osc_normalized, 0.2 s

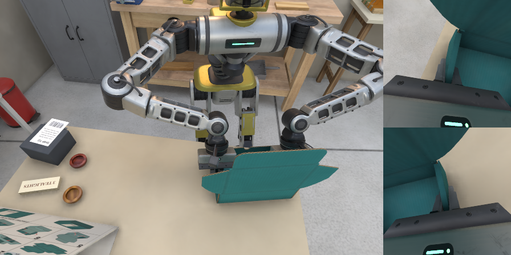R 471 -116 28, 47 0 -88, -1 -100 -1, 9. L 468 114 21, 46 0 -89, 0 -100 0, 9. Base. Camera 785 -211 681, -65 4 -76, 6 100 -1

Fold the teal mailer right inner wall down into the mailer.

[0.002, -0.011, 0.000, 0.007, -0.006, -0.005, 1.00, 0.000, 0.000, 0.000, 0.000, 0.000, 0.000, 1.00, 0.000, 0.000, 0.000]
